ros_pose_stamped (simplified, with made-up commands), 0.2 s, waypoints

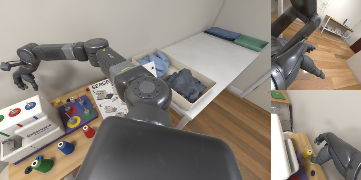R 653 -333 978, -1 24 -97, 100 4 0, 54, tips 15 12 124, 24 81 125, 6 81 125, -10 40 66, -22 39 60. L -82 334 539, -77 44 -47, 51 86 -3, 96, tips 15 12 123, 21 -106 124, 4 -106 125, -13 -107 122, -28 -104 102. Base. Head -77 49. Camera 16 -77 1420, 13 -64 -75, -98 -22 2
right_pose: {position: {x: 0.6530, y: -0.3326, z: 0.9781}, orientation: {x: -0.686, y: -0.717, z: -0.085, w: 0.089}}
right_gripper: {position: 0.0538}
right_thumb: {thumb_x: 0.0148, thumb_y: 0.0125, thumb_z: 0.1240}
right_index: {index_x: 0.0236, index_y: 0.0812, index_z: 0.1253}
right_middle: {middle_x: 0.0059, middle_y: 0.0813, middle_z: 0.1249}
right_ring: {ring_x: -0.0101, ring_y: 0.0399, ring_z: 0.0659}
right_little: {little_x: -0.0217, little_y: 0.0388, little_z: 0.0598}
left_pose: {position: {x: -0.0818, y: 0.3341, z: 0.5393}, orientation: {x: -0.232, y: -0.824, z: -0.125, w: 0.501}}
left_gripper: {position: 0.0960}
left_thumb: {thumb_x: 0.0150, thumb_y: 0.0120, thumb_z: 0.1231}
left_index: {index_x: 0.0211, index_y: -0.1057, index_z: 0.1242}
left_middle: {middle_x: 0.0040, middle_y: -0.1062, middle_z: 0.1253}
left_ring: {ring_x: -0.0126, ring_y: -0.1069, ring_z: 0.1215}
left_little: {little_x: -0.0282, little_y: -0.1044, little_z: 0.1022}
base: {forward: 0.0000, left: 0.0000, turn_left: 0.000}
head: {pan: -1.348, tilt: 0.851}

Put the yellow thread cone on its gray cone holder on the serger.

right_pose: {position: {x: 0.6692, y: -0.3323, z: 0.9433}, orientation: {x: -0.745, y: -0.653, z: -0.104, w: 0.090}}
right_gripper: {position: 0.0536}
right_thumb: {thumb_x: 0.0148, thumb_y: 0.0126, thumb_z: 0.1240}
right_index: {index_x: 0.0235, index_y: 0.0814, index_z: 0.1253}
right_ring: {ring_x: -0.0102, ring_y: 0.0399, ring_z: 0.0659}
right_little: {little_x: -0.0214, little_y: 0.0387, little_z: 0.0599}
left_pose: {position: {x: -0.0822, y: 0.3340, z: 0.5394}, orientation: {x: -0.232, y: -0.824, z: -0.125, w: 0.501}}
base: {forward: 0.0003, left: 0.0000, turn_left: 0.000}
head: {pan: -1.346, tilt: 0.849}
